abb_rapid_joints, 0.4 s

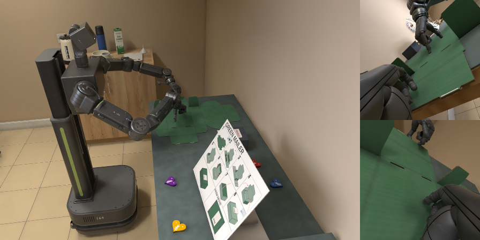R joints 56 23 -60 88 62 -65 -8, 548 -1 770, 0 -1 -100, 49 87 -1, 63, tips 13 -12 102, 13 91 103, 5 37 63, -9 34 55, -18 33 51. L joints 58 57 -73 70 144 -54 -90, 560 261 757, 15 -40 -91, -31 85 -43, 31, tips 13 -9 91, 13 -69 92, 5 -37 63, -8 -33 56, -18 -33 50. Torso joints 595. Base. Camera 406 -1462 1662, 9 84 -53, 99 -12 -3
T_ROB_R: MoveAbsJ [55.6,23.0,-60.0,88.2,62.0,-65.5,-7.7], vmax, fine, tool0;
T_ROB_R: g_MoveTo 63.2;
T_ROB_R: Set_thumb [12.5,-12.2,102.0];
T_ROB_R: Set_index [12.6,90.6,103.1];
T_ROB_R: Set_middle [5.3,36.6,62.9];
T_ROB_R: Set_ring [-8.7,33.5,55.5];
T_ROB_R: Set_little [-17.8,32.5,50.6];
T_ROB_L: MoveAbsJ [58.0,56.6,-73.3,70.2,143.8,-53.8,-89.5], vmax, fine, tool0;
T_ROB_L: g_MoveTo 31.4;
T_ROB_L: Set_thumb [12.6,-8.8,91.0];
T_ROB_L: Set_index [13.0,-69.1,91.7];
T_ROB_L: Set_middle [5.3,-36.5,62.5];
T_ROB_L: Set_ring [-8.4,-33.3,55.7];
T_ROB_L: Set_little [-18.1,-33.1,50.4];
Set_torso [595.1];
Set_base [0.0,0.0,0.0];

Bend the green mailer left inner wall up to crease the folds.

T_ROB_R: MoveAbsJ [54.5,23.0,-60.2,87.5,61.7,-64.0,-8.5], vmax, fine, tool0;
T_ROB_R: g_MoveTo 48.1;
T_ROB_R: Set_thumb [14.5,-7.2,103.0];
T_ROB_R: Set_index [14.6,92.7,102.1];
T_ROB_R: Set_middle [5.4,36.5,62.7];
T_ROB_R: Set_ring [-8.7,33.3,56.0];
T_ROB_R: Set_little [-17.5,32.6,50.5];
T_ROB_L: MoveAbsJ [58.0,56.0,-73.5,70.5,143.4,-53.0,-89.0], vmax, fine, tool0;
T_ROB_L: Set_thumb [12.5,-8.9,91.0];
T_ROB_L: Set_middle [5.3,-36.6,63.2];
T_ROB_L: Set_ring [-8.5,-33.3,55.6];
T_ROB_L: Set_little [-17.9,-33.1,50.5];
Set_torso [594.2];
Set_base [0.0,-0.1,0.0];
